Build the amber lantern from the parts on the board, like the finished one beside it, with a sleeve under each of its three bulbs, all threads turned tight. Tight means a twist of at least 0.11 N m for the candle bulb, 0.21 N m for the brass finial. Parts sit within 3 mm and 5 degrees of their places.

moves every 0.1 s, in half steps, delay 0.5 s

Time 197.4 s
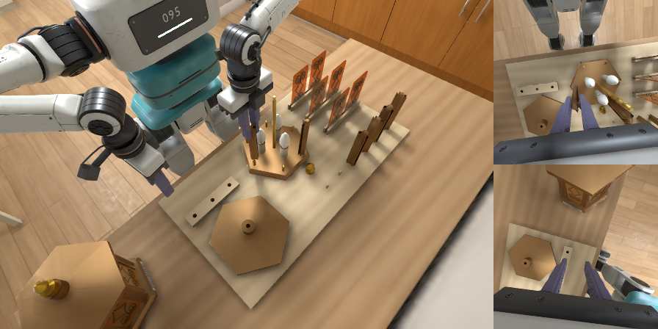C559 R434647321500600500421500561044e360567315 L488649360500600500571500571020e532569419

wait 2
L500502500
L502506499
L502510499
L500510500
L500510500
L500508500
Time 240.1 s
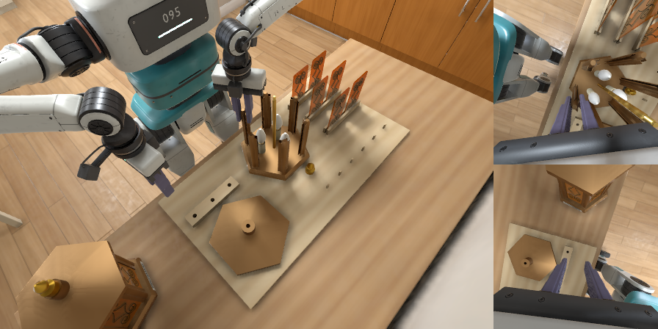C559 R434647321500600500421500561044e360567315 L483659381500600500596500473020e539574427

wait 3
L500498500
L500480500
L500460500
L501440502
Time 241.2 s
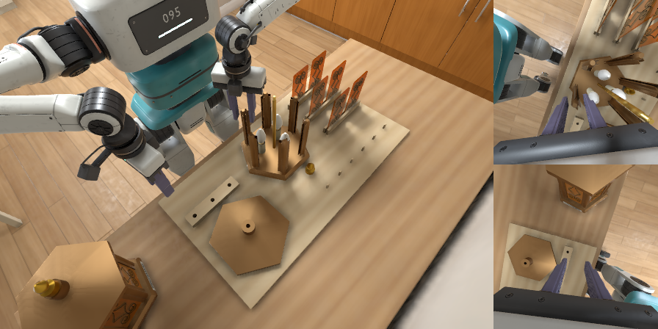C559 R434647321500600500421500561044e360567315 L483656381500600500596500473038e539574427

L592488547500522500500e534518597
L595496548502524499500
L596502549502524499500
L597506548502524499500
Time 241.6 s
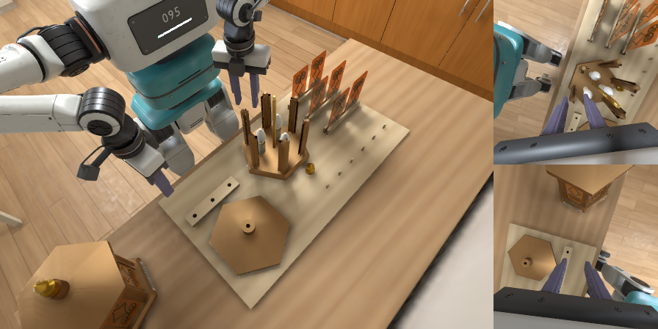C559 R433647320500600500421500561044e360567315 L487643383500600499595500469038e540567434

L595510548502524499500
L595516548500524497500
L593522546500524497500e496530578
L586530544502522499500e493526565
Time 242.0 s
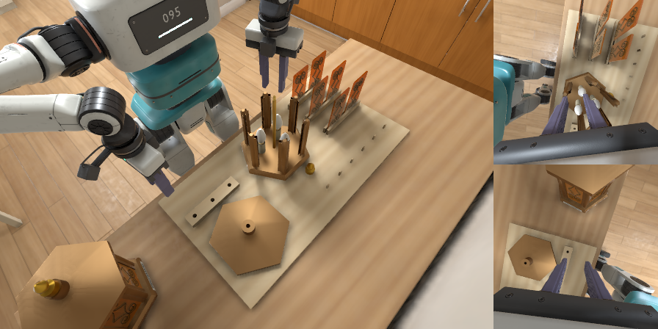C559 R434647321500600500421500561044e360567315 L507640394499600500588500453038e547571455

L575534538502518499500e492524552
L551532525502512499500e495520531
L525526510500506497500e498512513
L508516503e498502504
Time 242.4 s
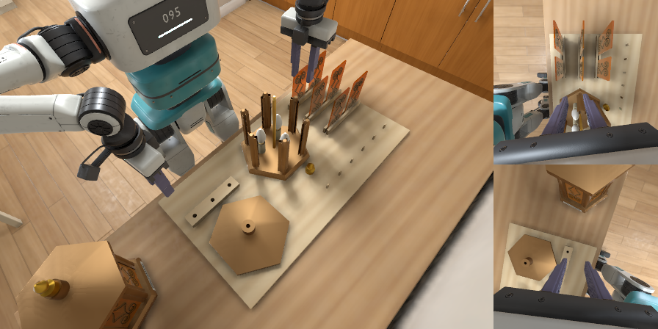C559 R434647321500600500421500561044e360567315 L528643405499600499578500438038e549580475

hold
L499498498500500500500
hold
hold
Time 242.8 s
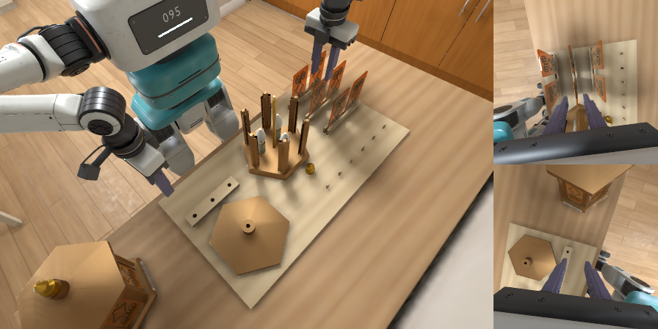C559 R434647321500600500421500561044e360567315 L542650412499600500571501429038e548585487

L500500500
hold
hold
L500514500
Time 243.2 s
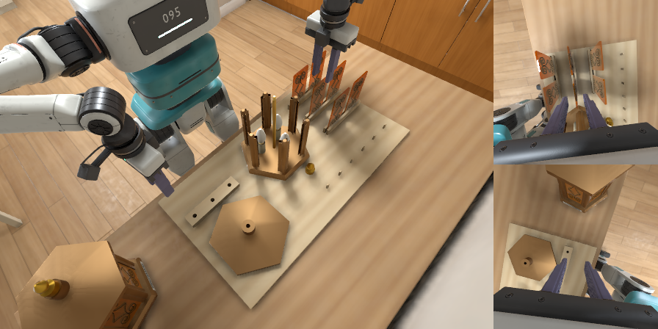C559 R434647321500600500421500561044e360567315 L543651412500600500570500429038e547585487

L500530500500502500500
L500548500
L501556502
L500544500
L500528500
L498514501
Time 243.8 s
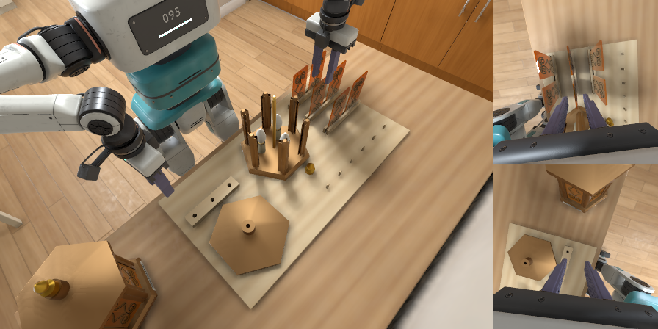C559 R434647321500600500421500561044e360567315 L543653412500600500570500429038e548586487

hold
hold
hold
L502498499500500500462
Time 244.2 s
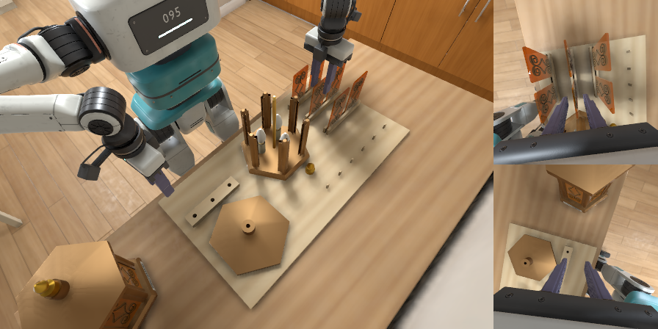C559 R434647321500600500421500561044e360567315 L543663412500600500570500428038e548589487

hold
L500500500
hold
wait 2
L500490500
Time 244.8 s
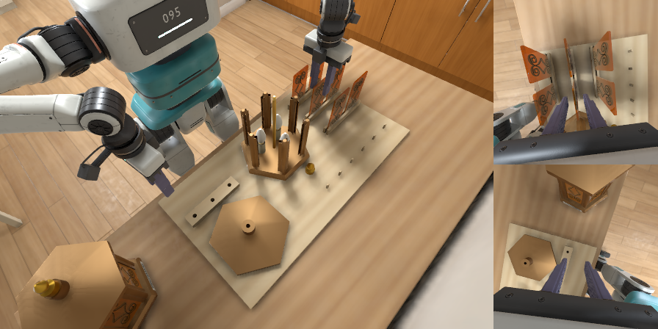C559 R434647321500600500421500561044e360567315 L543664412500600500570500428038e548589487

L500470500
L497440497
L495412497
L483398493e499464490
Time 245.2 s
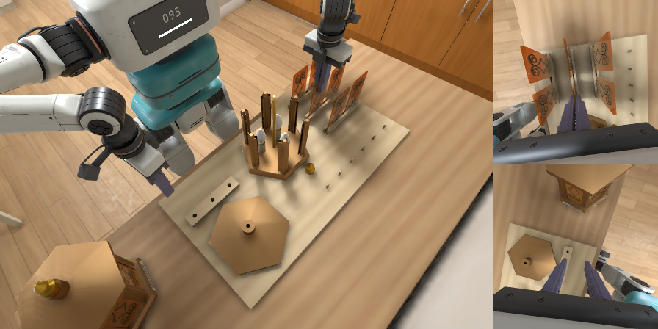C559 R434647321500600500421500561044e360567315 L543664412500600500570500428003e548589487

L467398486e500456476
L450406480
L437416473
L427426468
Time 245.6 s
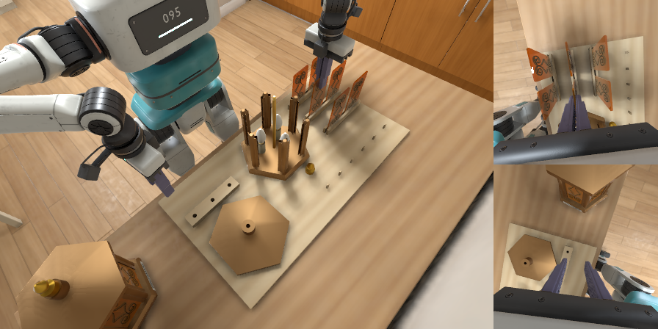C559 R434647321500600500421500561044e360567315 L543657412500600500570500428003e548588487

L422434465
L417442463e490446437
L410448461e483444435
L408458461e478448429
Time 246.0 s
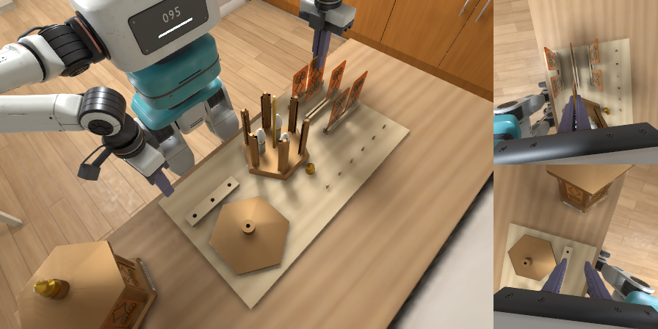C559 R434647321500600500421500561044e360567315 L536635409500600500570500428003e548579483

L405468458e474454425
L410482461e472462429
L421500468e475472437
L445514476
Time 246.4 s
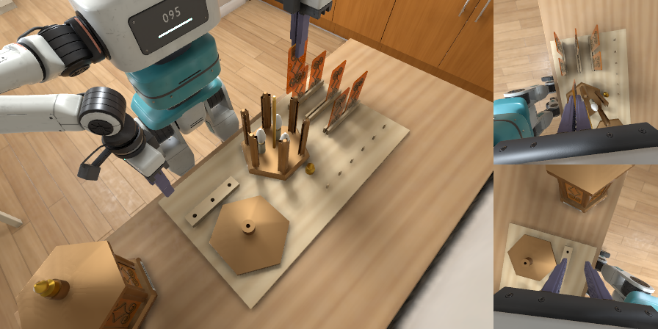C559 R434647321500600500421500561044e360567315 L519620402500600500570500428003e547568469

L474522488
L492520497
hold
hold
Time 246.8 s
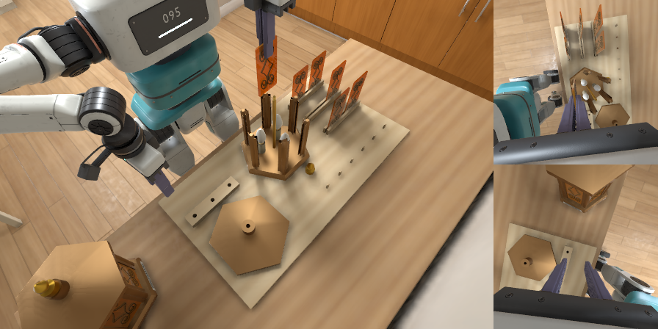C559 R434647321500600500421500561044e360567315 L498613393501600501570500428003e541558452

hold
hold
hold
L502502499
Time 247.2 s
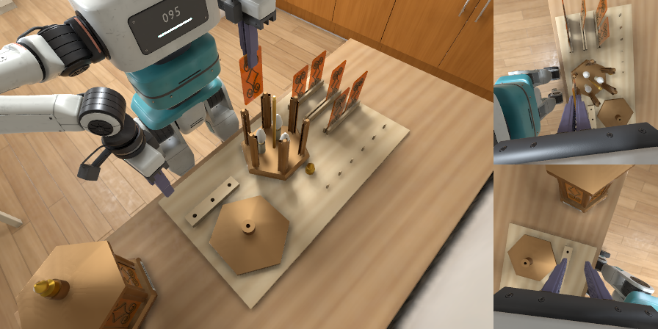C559 R434647321500600500421500561044e360567315 L490617389500600500570500428003e539556446

L502506499500498500500
L500510500
L500510500
L501510502
L501510502
L500508500
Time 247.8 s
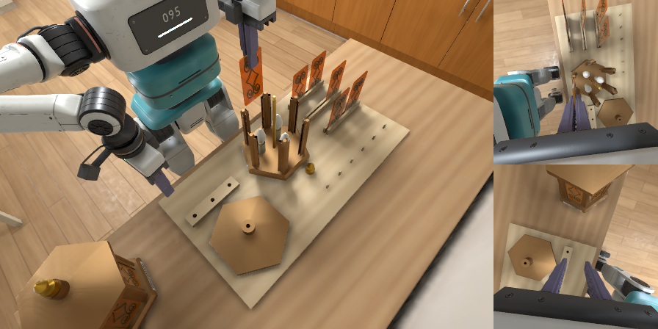C559 R434647321500600500421500561044e360567315 L490617389500600500570500428003e539557446

L499508498
L500510500
L500510500
L500510500
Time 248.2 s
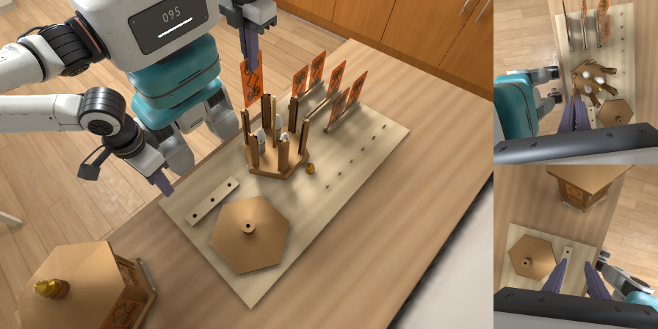C559 R434647321500600500421500561044e360567315 L491620389500600500570500429003e540558445

L500510500
L500506500
hold
hold
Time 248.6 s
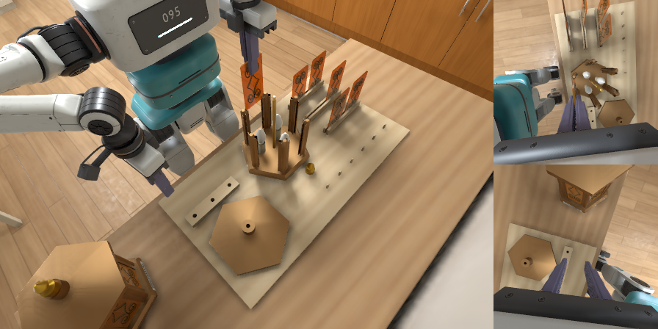C559 R434647321500600500421500561044e360567315 L491622389500600500570500429003e540559445

L500514500
L500532500
L500554500e506518495
L500572500e509524492
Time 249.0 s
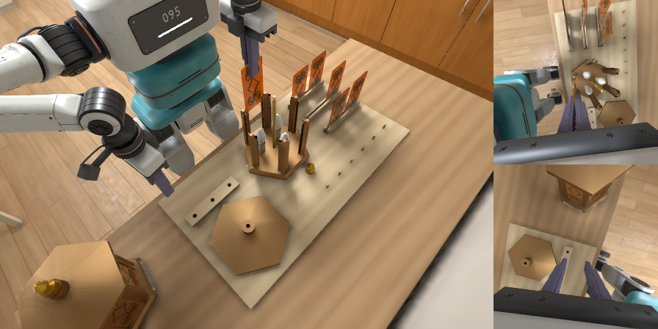C559 R434647321500600500421500561044e360567315 L491624389500600500570500429003e541560445

L500580500e511532488
L500580500e509534486
L498574501e507530486
L500566500
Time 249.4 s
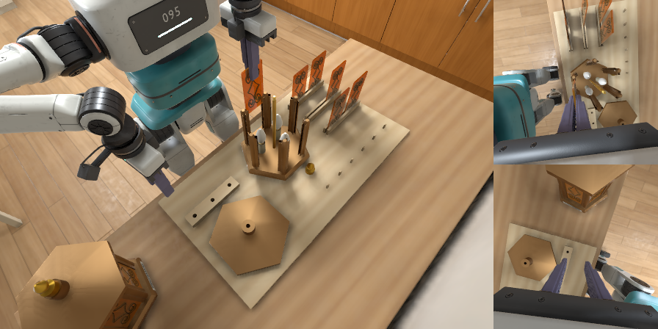C559 R434647321500600500421500561044e360567315 L491627389500600500570500429003e541561444

L500554500
L500540500
L500526500
L500516500
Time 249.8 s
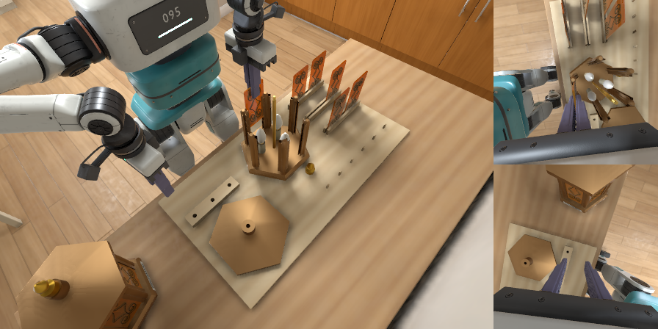C559 R434647321500600500421500561044e360567315 L491645389500600500570500429003e543568442

hold
hold
hold
L500500500
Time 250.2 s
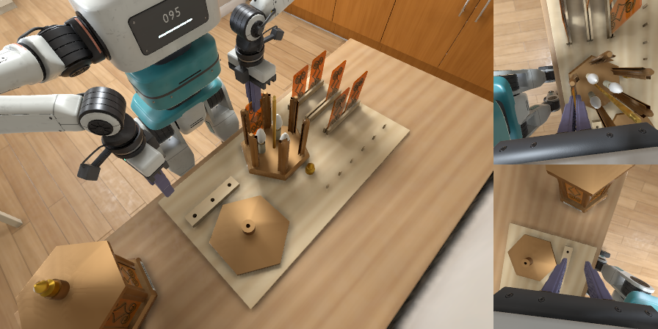C559 R434647321500600500421500561044e360567315 L491657389500600500570500429003e544574439

hold
hold
hold
L500500500500500500523
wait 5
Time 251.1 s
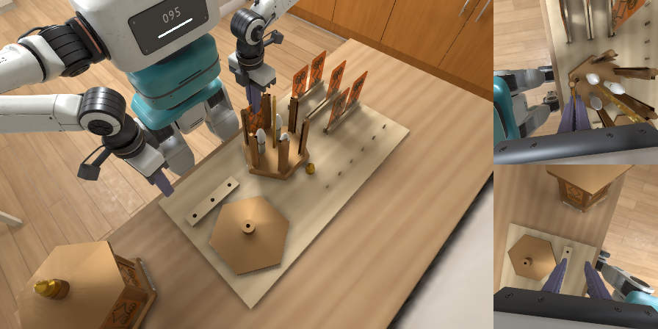C559 R434647321500600500421500561044e360567315 L490659389500600500570500429003e545575438

L500494500
L500480500
L503462503
L511442509
L523432520
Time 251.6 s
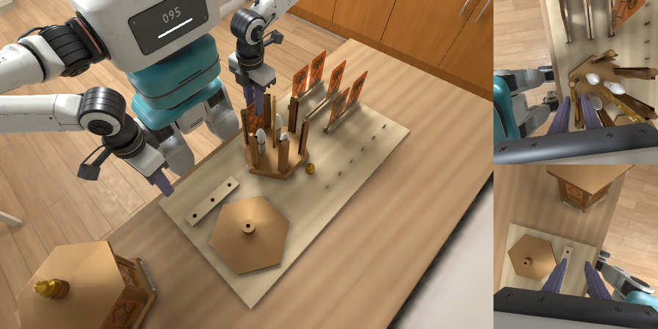C559 R434647321500600500421500561044e360567315 L490659389500600500570500429026e545575438

L540442540
L557460556e518496596
L568476566e515508609
L571488566
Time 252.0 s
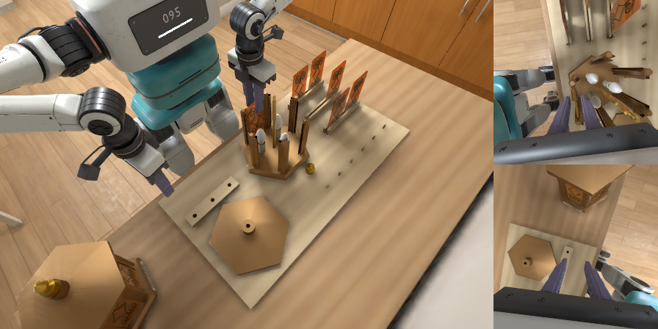C559 R434647321500600500421500561044e360567315 L491654389500600500570500429026e544573440

L570500569
L570510569
L571518566
L568526563
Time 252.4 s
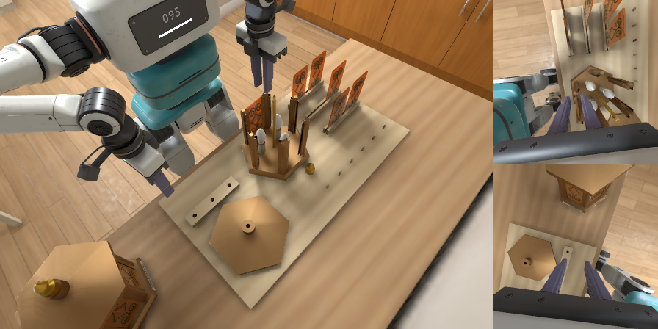C559 R434647321500600500421500561044e360567315 L499642398500600500570500429026e547569456

L560534557
L547538544
L527534524
L511524509
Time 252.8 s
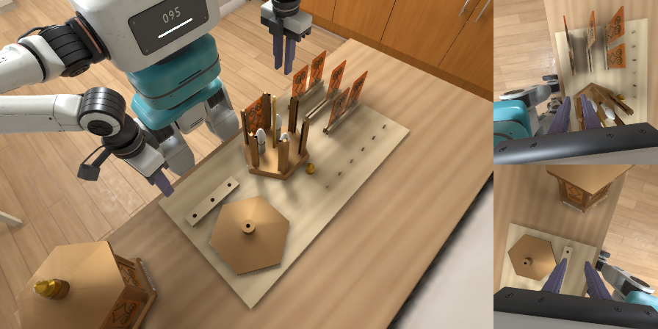C559 R434647321500600500421500561044e360567315 L515641413499600499570500429026e548577481

hold
hold
hold
L500500500
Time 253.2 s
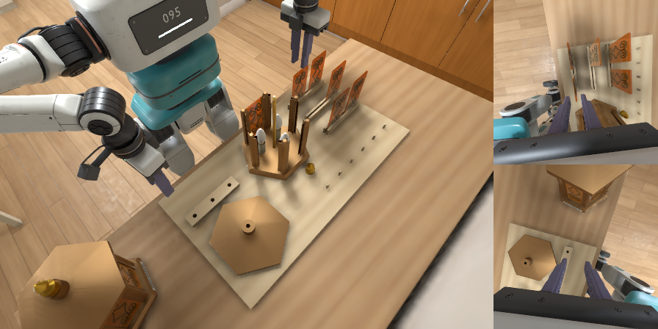C559 R434647321500600500421500561044e360567315 L527648425499600500570500429026e543587499

hold
hold
L500514500
L500530500500502500500
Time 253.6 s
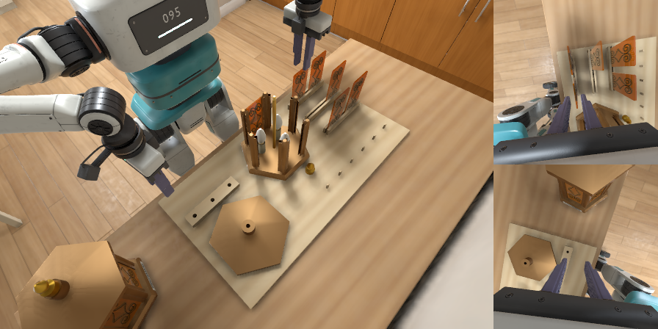C559 R434647321500600500421500561044e360567315 L529651427500600500570500429026e542589500

L500546500
L500554500
L500546500
L500528500
L500512500
hold
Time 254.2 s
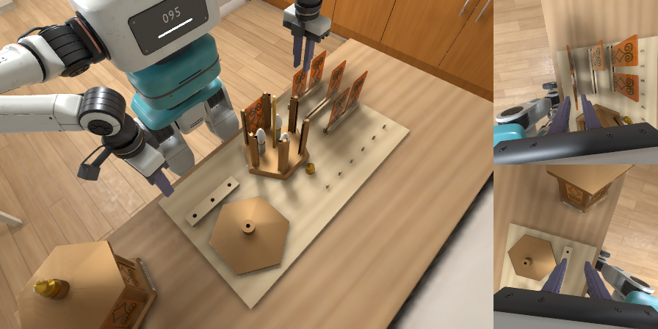C559 R434647321500600500421500561044e360567315 L529655427500600500570500428026e542589500

L500500500
hold
L500500500500500500474
hold
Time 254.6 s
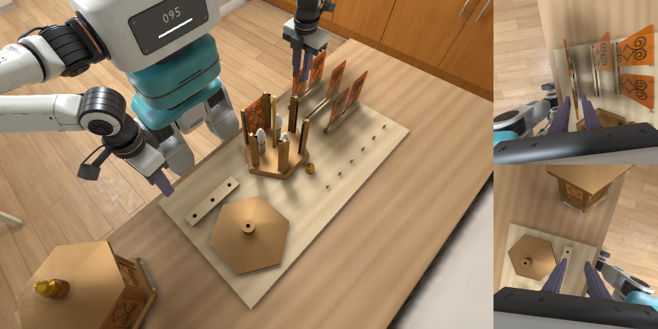C559 R434647321500600500421500561044e360567315 L529664427500600500570500428026e543591500

hold
hold
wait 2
L500496500
L500482500
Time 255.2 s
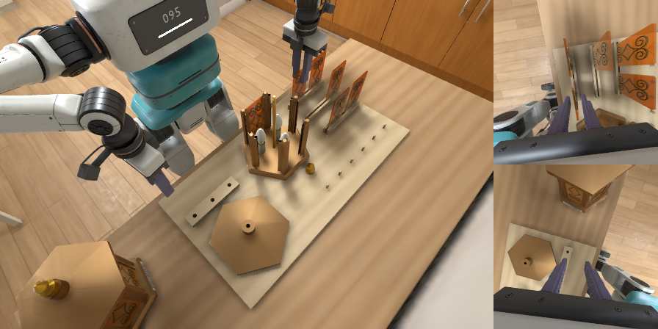C559 R434647321500600500421500561044e360567315 L529664427500600500570500428020e542591500

L500462500e497484500
L499440498
L496422495
L484418479
L472424458500498500500
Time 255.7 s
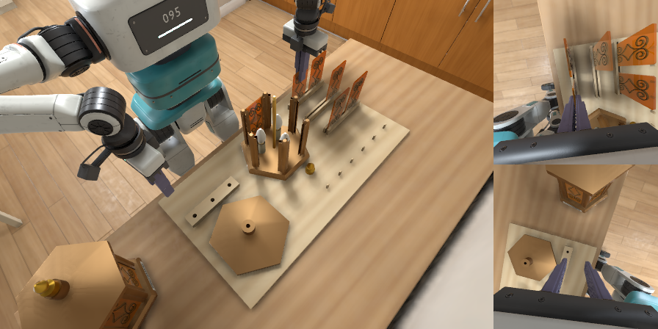C559 R434647321500600500421500561044e360567315 L529664427500600500570500428003e542591500

L461430444500494500500
L458436436500490500500
L455440430500484500500e509438413
L454442429498480501500e499438413
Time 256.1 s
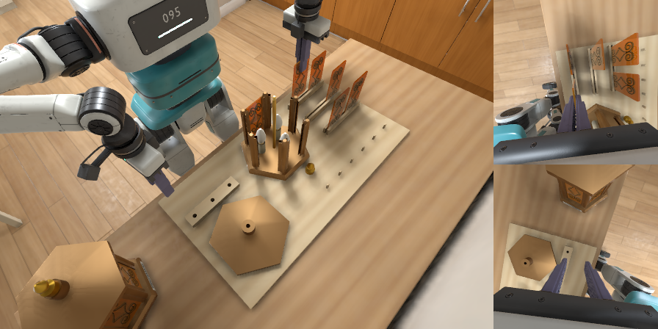C559 R434647321500600500421500561044e360567315 L528652426500600500570500428003e542588500

L453444427498476501500e492442414
L454446426498470501500e485446415
L453450427498464501500e476448418
L450452427500458500500e467448420
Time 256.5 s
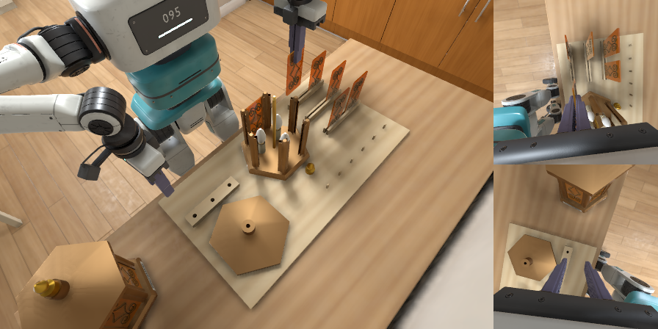C559 R434647321500600500421500561044e360567315 L521636415501600500573500431003e547577484

L446456425499452498500e460448421
L441460427497446500500e454452426
L435470432498438501500e448456431
L435482437498436501500e443460435
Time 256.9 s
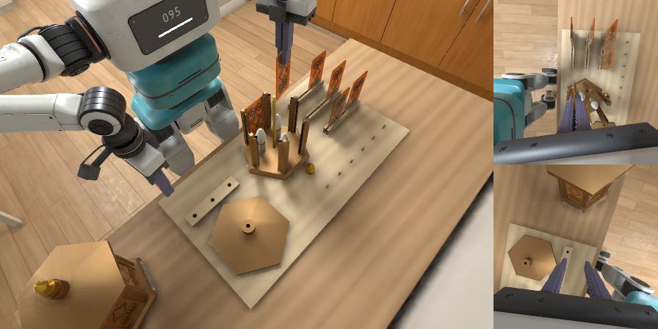C559 R434647321500600500421500561044e360567315 L510623398500600500584500446003e545564464

L444504451499446498500
L458522467498458501500
L477528483498476501500
L493524495
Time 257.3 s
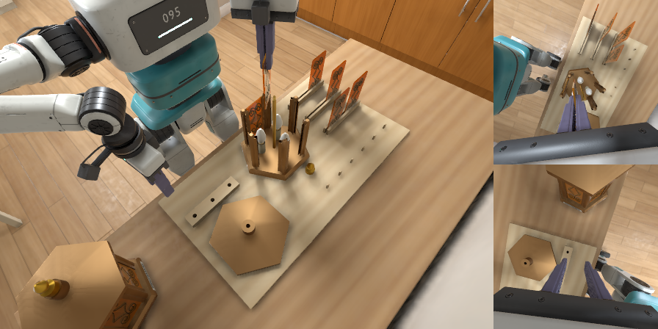C559 R434647320500600500421500561044e360567315 L498613382500600500598500480003e537552446

L498514501
hold
hold
hold
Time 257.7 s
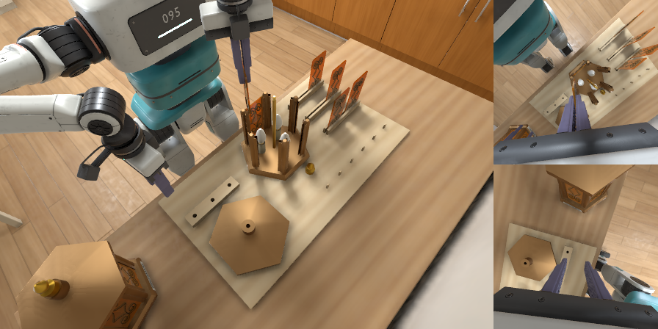C559 R433647320500600500421500561044e360567315 L486613371500600500598500522003e527546434

hold
L502502499
L503506500
L503510500
L500510500
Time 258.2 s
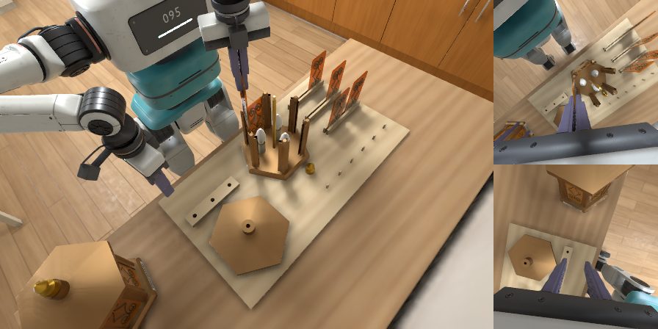C559 R434647321500600500421500561044e360567315 L485617370500600500597500525003e527547433

L500508500
L500508500
L500510500
L500510500
L500510500
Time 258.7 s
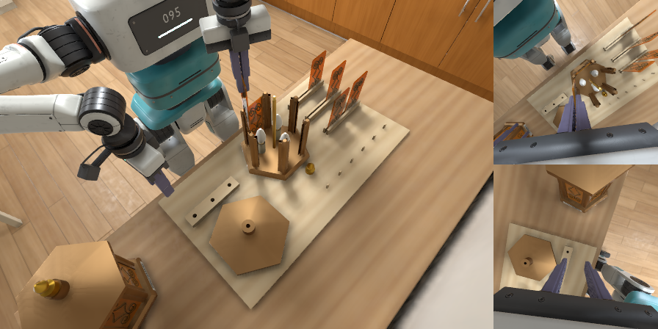C559 R434647321500600500421500561044e360567315 L485619370500600500597500525003e527548432

L500510500
L500510500
L500508500
L498506501
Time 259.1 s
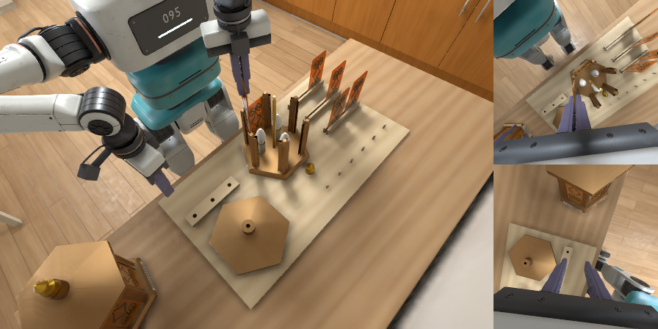C559 R434647321500600500421500561044e360567315 L485621370500600500597500525003e528548432

hold
L500500500
hold
hold
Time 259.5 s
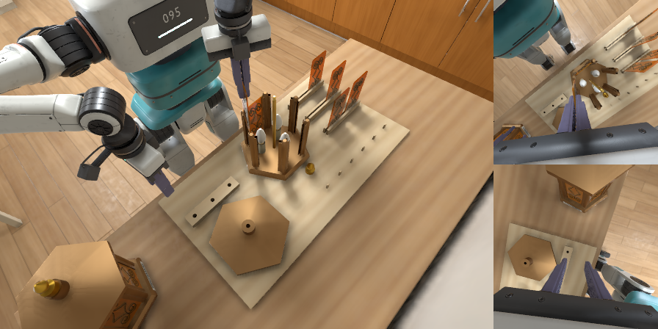C559 R434647321500600500421500561044e360567315 L485623370500600500597500525003e528549432

L500514500e499498498
L500532500e502504496
L500554500e506516489
L500572500e510526484
L500580500e510530481
L500580500e507528481
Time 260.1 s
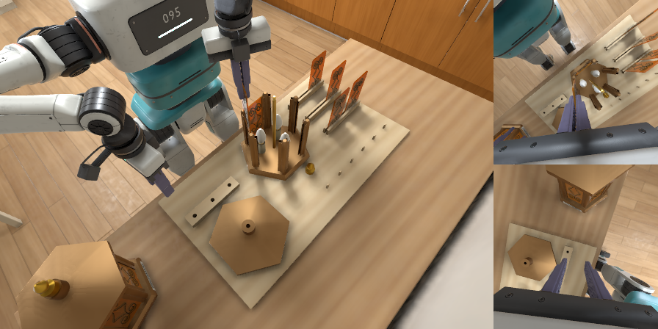C559 R434647321500600500421500561044e360567315 L485624370500600500597500525003e528550431

L500574500
L500566500
L500554500
L498542501
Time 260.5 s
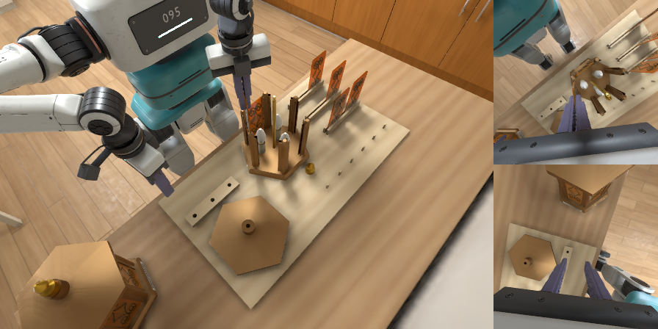C559 R434647321500600500421500561044e360567315 L485635370500600500597500525003e529553429

L498526501
L500514500
L500506500
hold
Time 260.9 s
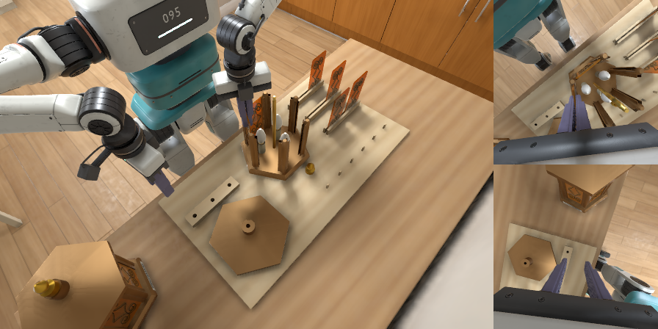C559 R434647321500600500421500561044e360567315 L485652370500600500597500525003e531560424

hold
L500502500500500500523
hold
hold
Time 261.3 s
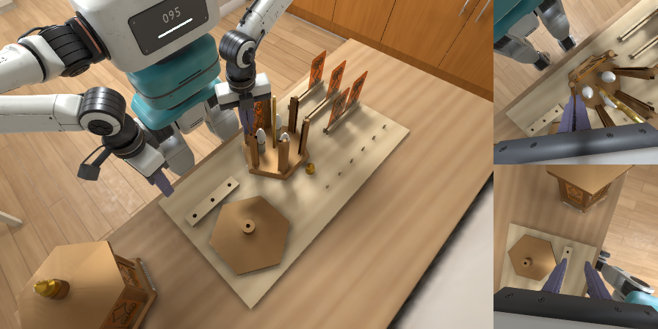C559 R434647321500600500421500561044e360567315 L485659370500600500597500525003e531563422

hold
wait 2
L500488500
L502470499e498482510
L503446500e497472518
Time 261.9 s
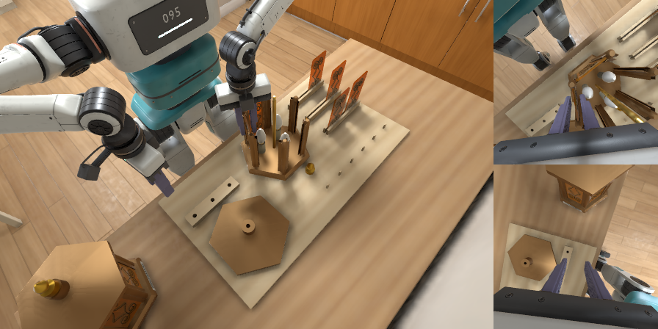C559 R434647321500600500421500561044e360567315 L485659370500600500597500525026e531563422

L503424503e497466527
L512420516e507468542
L533434538e521476561
L556454555500504500500e534490579
